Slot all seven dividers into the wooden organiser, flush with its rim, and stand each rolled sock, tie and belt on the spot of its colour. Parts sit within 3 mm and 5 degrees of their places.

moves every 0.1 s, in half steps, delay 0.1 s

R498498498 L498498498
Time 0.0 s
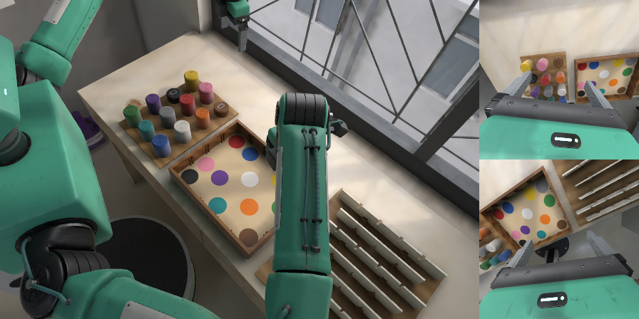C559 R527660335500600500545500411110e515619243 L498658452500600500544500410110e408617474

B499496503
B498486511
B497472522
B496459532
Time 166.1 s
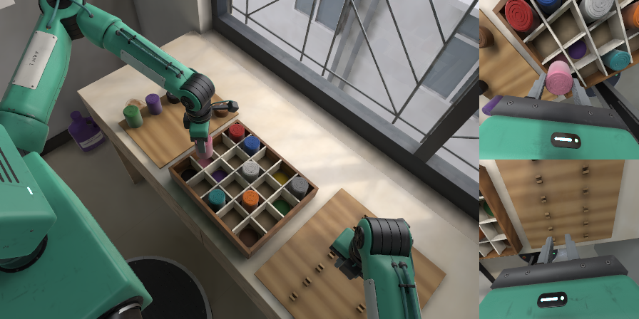C559 R565692294500600500570500428024e554645202 L477705389500600500496500400052e395624428

hold
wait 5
L496498501
hold
L498498500
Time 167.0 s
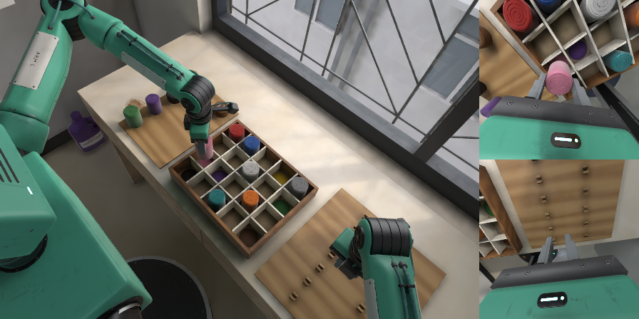C559 R565692294500600500570500428024e554645201 L477707389501600500496500400052e396625428

hold
L498504500
L496518499
L496534499
L496546499
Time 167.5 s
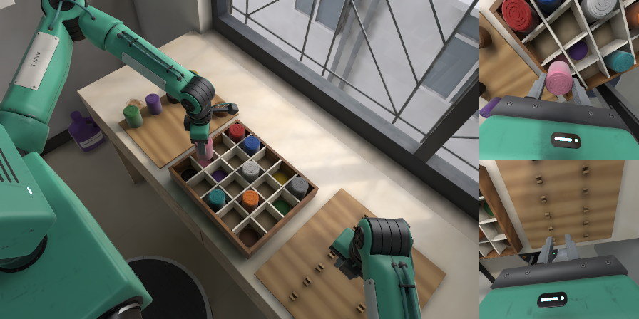C559 R565692294500600500570500428024e554645201 L477708389500600500496500400052e396626428

L496550499e518524501
L498548500500502500500e516522502
L498538500e512520502
L496524501
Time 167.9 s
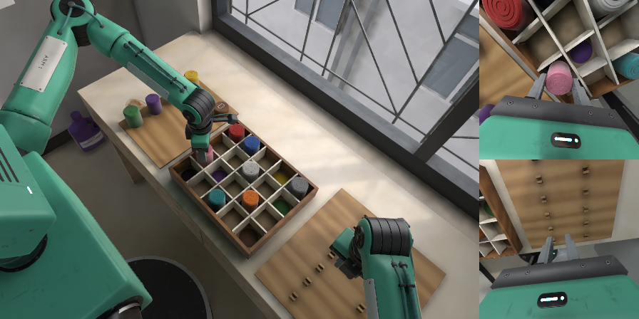C559 R565692294500600500570500428024e554645201 L476719389500600500496500400052e399631429

L498512500
hold
hold
hold
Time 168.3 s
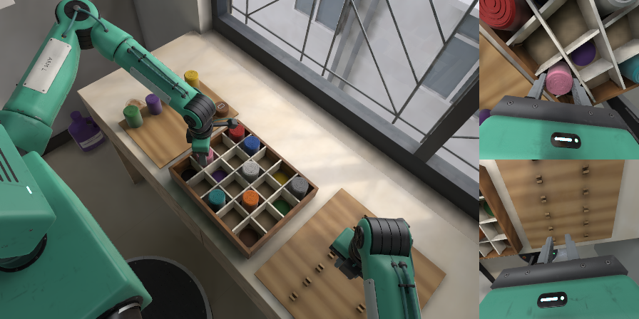C559 R565692294500600500570500428024e554645201 L476723389500600500495500400052e400633429

L496498499500500500512
hold
L498498500
hold
L498492500
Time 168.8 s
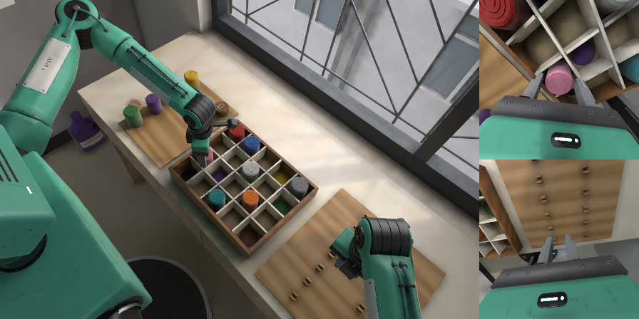C559 R565692294500600500570500428024e554645201 L476723389500600500495500400064e399632429

L498480500
L496456501
L492430501
L473426512e459466498
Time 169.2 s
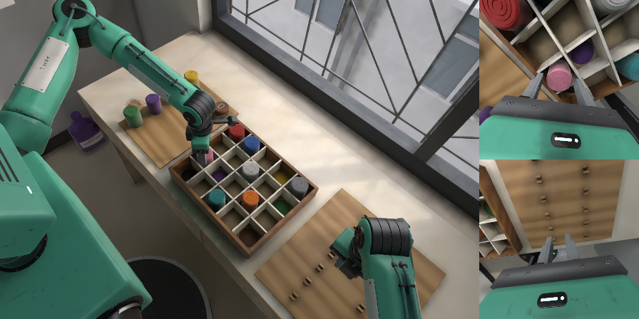C559 R565692294500600500570500428024e554645201 L476718389500600500496500400064e398630429

L446440532e428474502
L424464547500500500503e404494507
L412486553e396508507
L409496555
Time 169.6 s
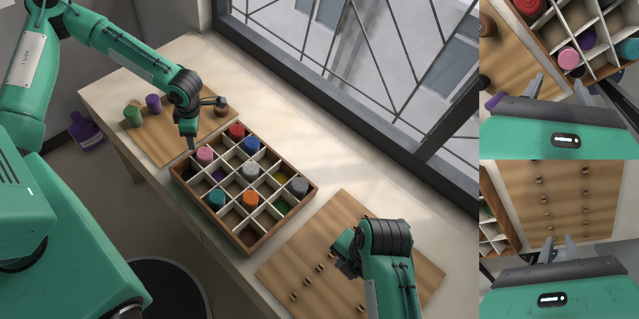C559 R565692294500600500570500428024e554645201 L467705395500600500495501400067e383625430

L409500555
L409500555
L409500555e393528483
L409498553500498500503e400530476
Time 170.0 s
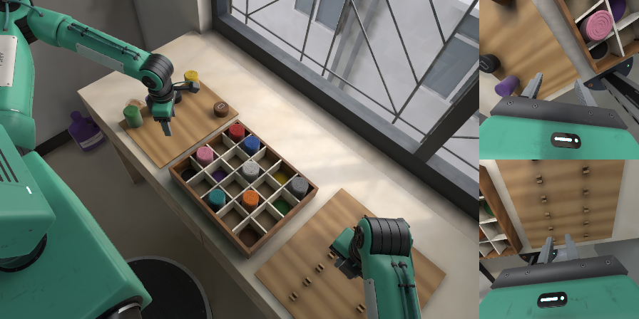C559 R565692294500600500570500428024e554645201 L447705408501600500495501400067e358631430

L409498555e397536470
L413500555e406538467
L414500552
L420500548
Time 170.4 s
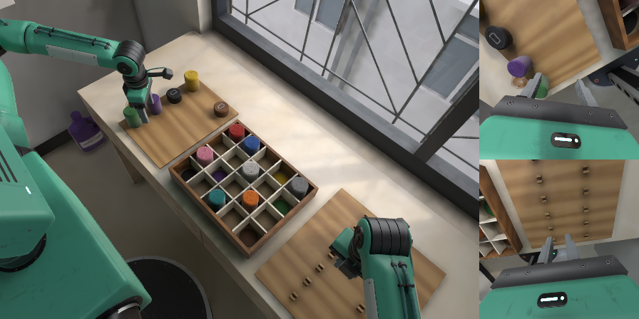C559 R564692294500600500570500428024e554645202 L428705420501600500496500400070e334639423

L431500542
L446508532
L465520521
L479524511
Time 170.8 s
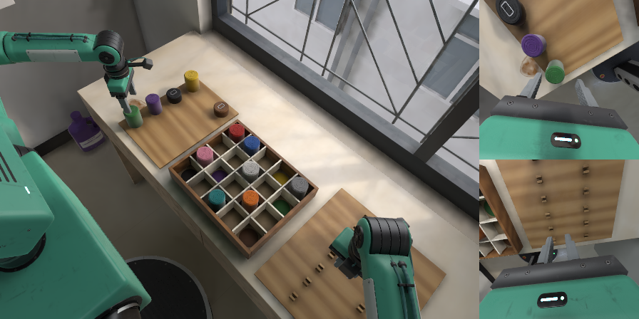C559 R564692294500600500570500428024e554645202 L413706430501600500497500400070e320647416

L493518505
L498510500
hold
L498500498
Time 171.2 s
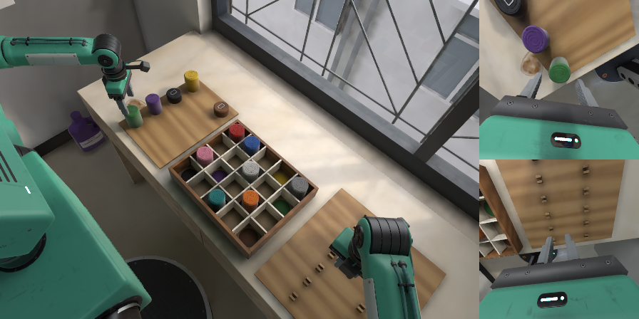C559 R565692294500600500570500428024e554645202 L410710432500600501496501400070e318649415

hold
hold
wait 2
L501498496
hold
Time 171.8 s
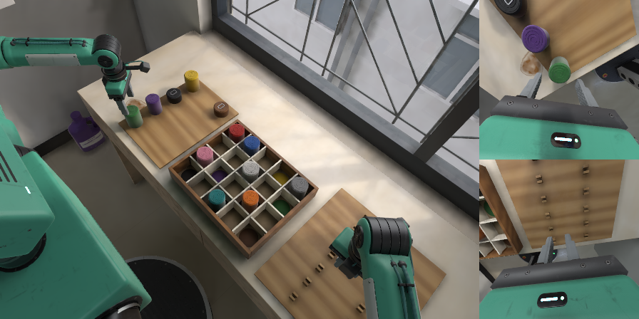C559 R565692294500600500570500428024e554645202 L410711432500600501497501400070e318649414

L500498498
hold
hold
L498512498
L498526498
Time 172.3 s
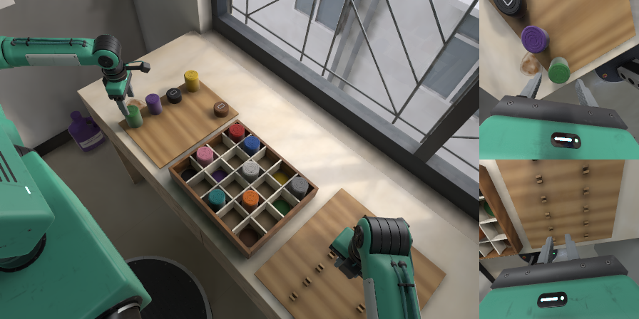C559 R565692294500600500570500428024e554645202 L410711431500600501497501400070e318649415

L498540498
L500546500500500500494
L500536500
L498522498
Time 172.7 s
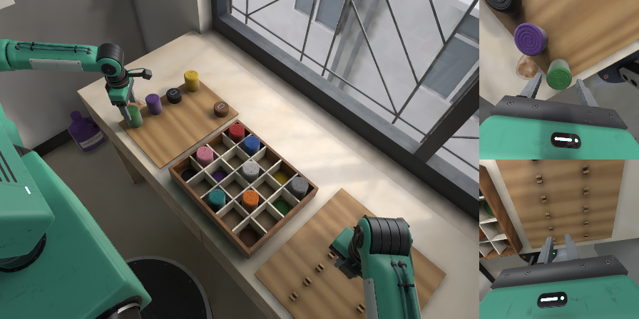C559 R565692294500600500570500428024e554645202 L410719431500600500496500400065e319650415

L497510496
hold
hold
L500498500500500500460
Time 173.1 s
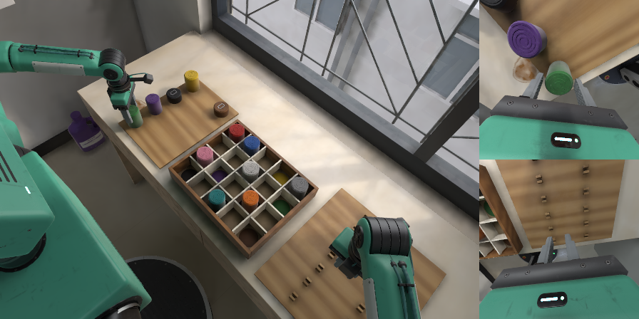C559 R564692294500600500570500428024e554645202 L410722431500600500496500400064e319650415

L500498500500500500460
L500498498500500500460
L498498498500500500490
L498498498500500500490
L500498498500500500490
L500498498
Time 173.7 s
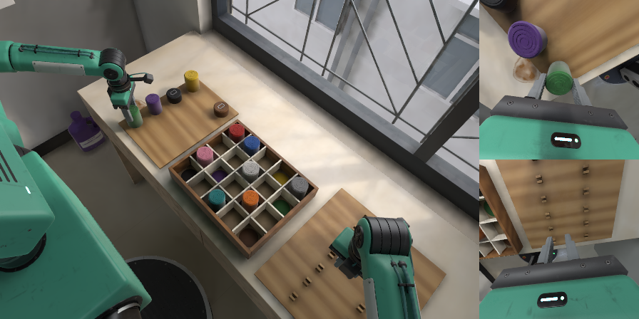C559 R565692294500600500570500428024e554645202 L410722432500600500496500400052e319650416

hold
hold
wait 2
L500482498
L500464498
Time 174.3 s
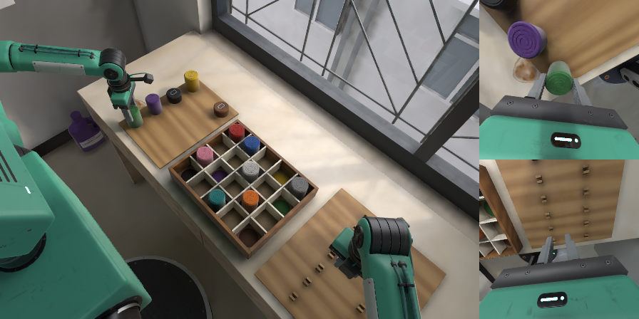C559 R565692294500600500570500428024e554645202 L410722431500600500496500400052e320650416

L498436498
L502412498
L520406485
L542416470
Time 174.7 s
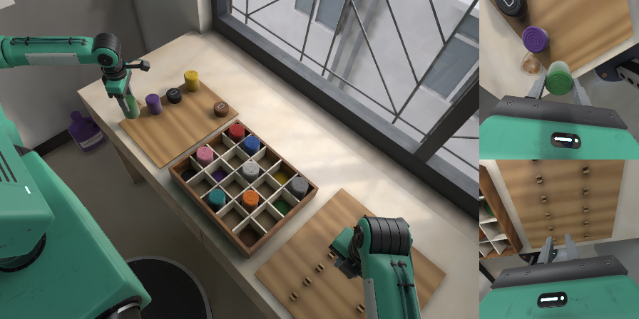C559 R564692294500600500570500428024e554645202 L411707431500600500497500400052e318649415

L569448456
L587480445e585448545
L593496441e595448543
L592498439e600452538
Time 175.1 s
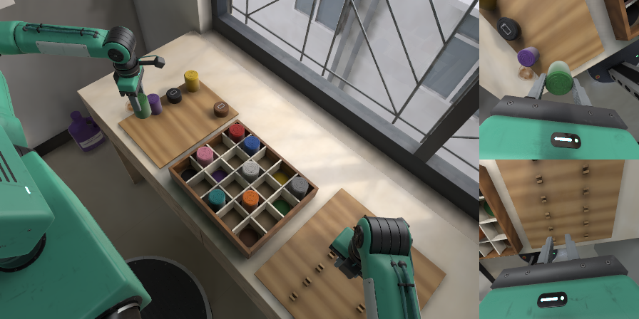C559 R565692294500600500570500428024e554645202 L427698421499600501496501400052e331641422

L592498439e608456533
L594498438
L595500440
L595498440
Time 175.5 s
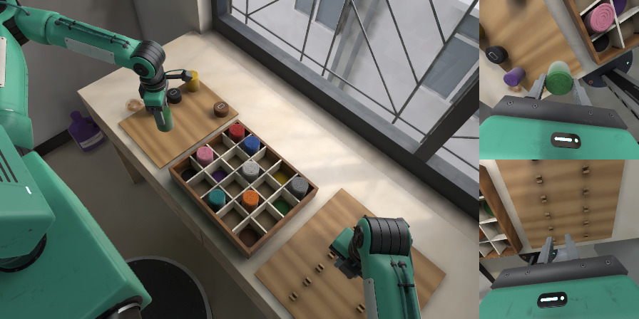C559 R565692294500600500570500428024e554645202 L447698407499600500496500400052e354631429

L594498438e622470505
L595498440e623472497
L595498440e620480491
L593498441e617490486
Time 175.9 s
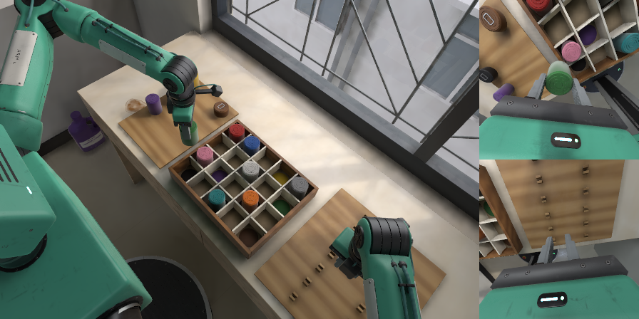C559 R565692294500600500570500428024e554645202 L468698394500600500496500400052e380625430

L593498441e614492478
L593498441e611494472
L593498441e610498466
L593498441e609500458
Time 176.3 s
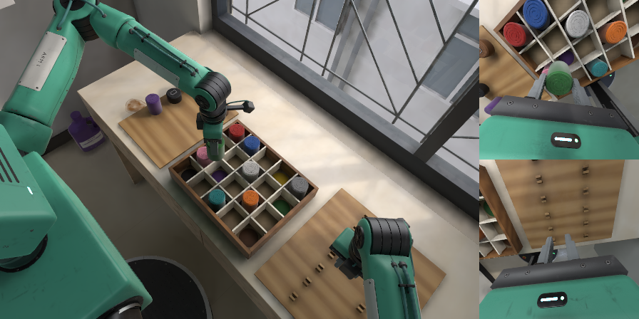C559 R565692294500600500570500428024e554645202 L489698381500600500496500400052e406622425

L593498443
L593498443
L591498443e595510444
L591498441502500498500e594508436
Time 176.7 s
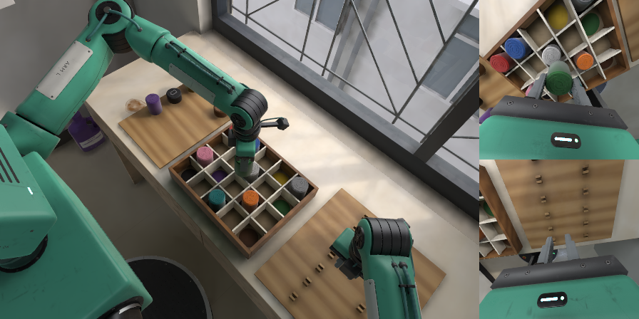C559 R565692294500600500570500428024e554645201 L510698367500600500496500400052e428623415

L591498443e588514435
L589498443e583518432
L578506451e572522435
L563516461e559526443
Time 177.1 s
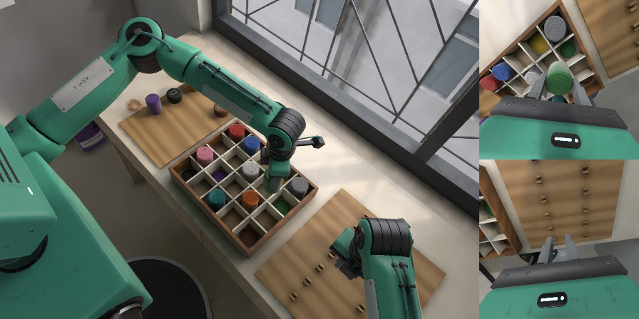C559 R565692294500600500570500428024e554645202 L530698354500600500496500400052e447625400

L539528478
L517534492
L504530497
L498520500
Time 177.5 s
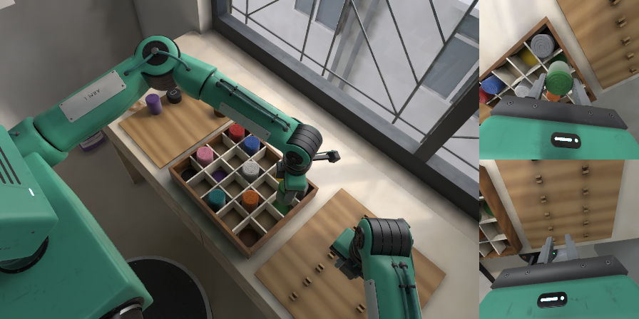C559 R565692294500600500570500428024e554645202 L538705349500600500496500400052e456630392

hold
hold
L496498501
hold
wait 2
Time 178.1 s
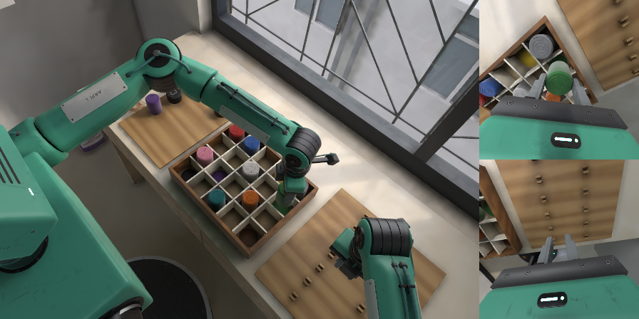C559 R565692294500600500570500428024e554645202 L538707349500600500496500400052e456632392

L496498501
hold
L496498501
L496498501
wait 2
L498510498
L498526498
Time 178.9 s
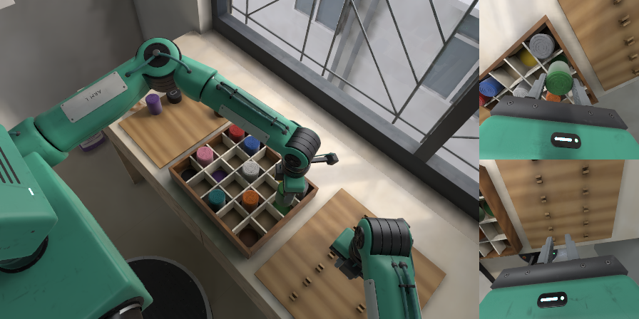C559 R565692294500600500570500428024e554645202 L537707349500600500496500400052e456632392

L498542498
L496548501e510528497
L496550501e509524495
L498544500
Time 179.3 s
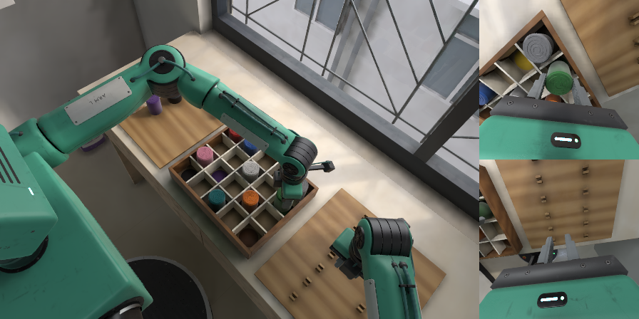C559 R565692294500600500570500428024e554645202 L537717349500600500496500400052e457637392

L498530500
L496518501
L496506501
hold
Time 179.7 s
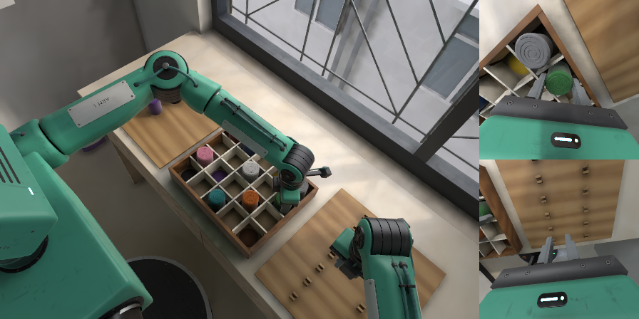C559 R565692294500600500570500428024e554645202 L537723349500600500496500400052e458640392

hold
L498500498500502502512
hold
L498498500500500500500
hold
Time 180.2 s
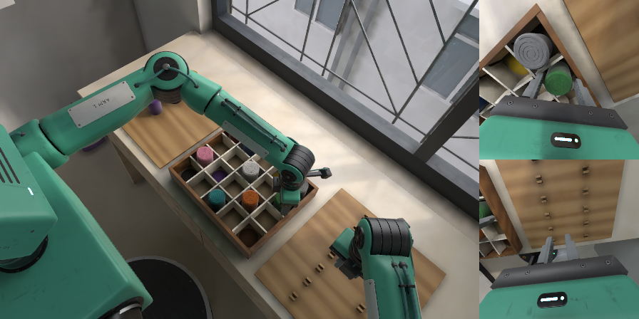C559 R565692294500600500570500428024e554645202 L537723349500600500496500400064e458641392

L496488501
L496476501
L494452503
L491422505e489462506
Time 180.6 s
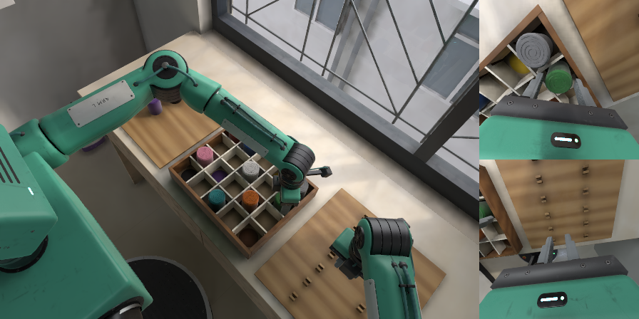C559 R565692294500600500570500428024e554645202 L537721349500600500496500400064e458640392

L471420520e473454522
L444442544e450462547
L422468563e432472564
L413488573e425482567
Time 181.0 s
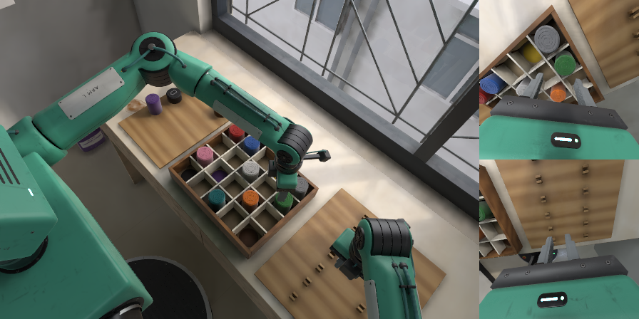C559 R565692294500600500570500428024e554645202 L531707354500600501496501400064e451630398

L411496573e420490566
L411498571e416494562
L411498571e413496557
L411500573e412498551
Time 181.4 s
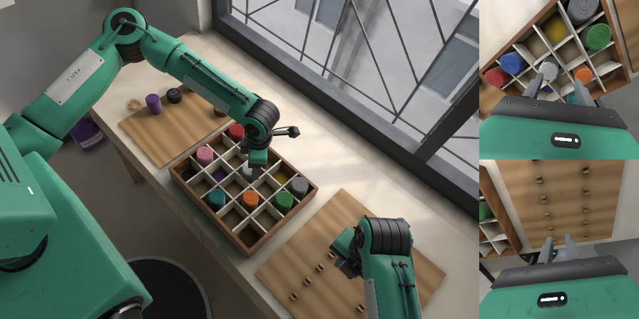C559 R565692294500600500570500428024e554645202 L513705370501600500496500400064e433627413

L413500573e408500547
L413498573e407502541
L411500573e402502536
L413500571e403506530
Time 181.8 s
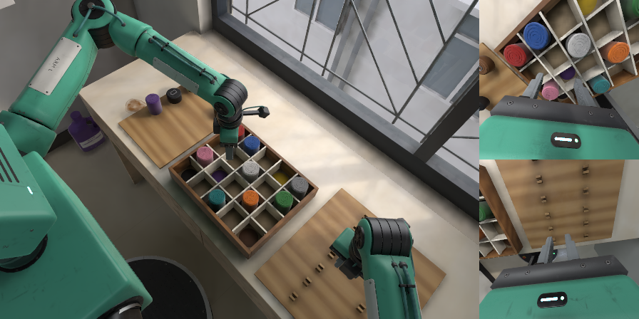C559 R565692294500600500570500428024e554645201 L495705387500600500496500400064e412626424

L413498571e401510526
L411498573e398512520
L411498573500500500503e397514514
L413500571e400514508
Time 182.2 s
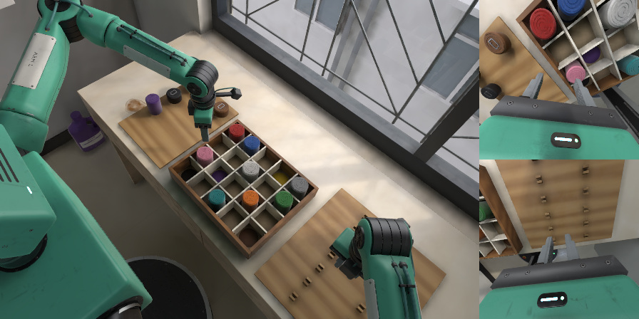C559 R565692294500600500570500428024e554645201 L476705403500600501496501400064e389628430

L413500571e403514501
L413498571e405518497
L413498571e408522493
L413500573e411522488
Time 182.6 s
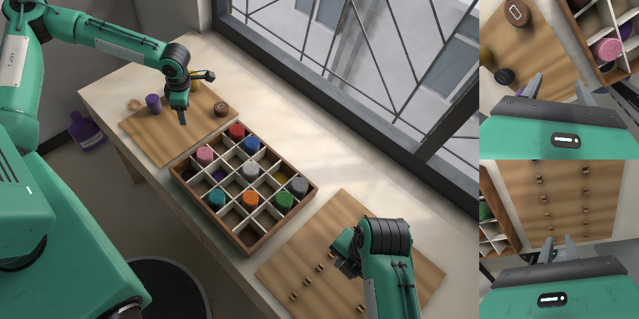C559 R565692294500600500570500428024e554645201 L458705419500600500496500400067e366631431

L415500571e419524485
L417498568e425524482
L422498563e433522481
L429500558e443522482
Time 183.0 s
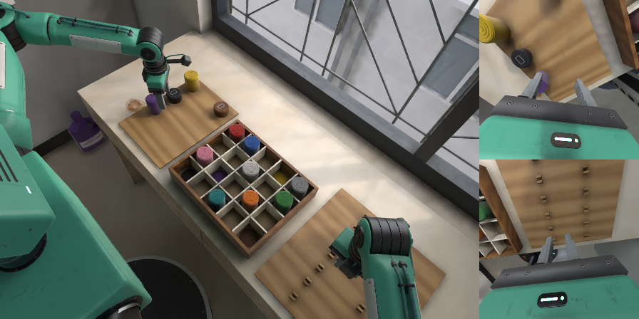C559 R565692294500600500570500428024e554645201 L439705435500600500496500400067e347637428

L444506546e460514485
L462520532
L478524517
L489522506
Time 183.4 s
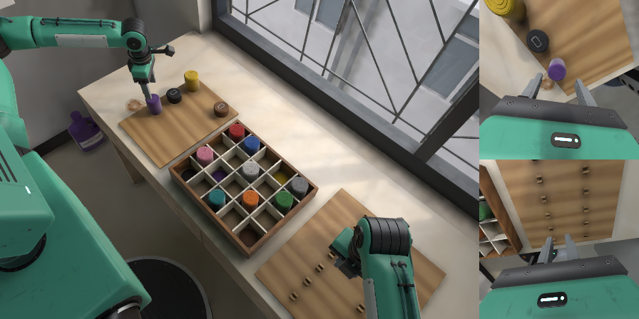C559 R564692294500600500570500428024e554645202 L427707446500600500496501400067e336640424

L496512501
hold
L500498498
hold
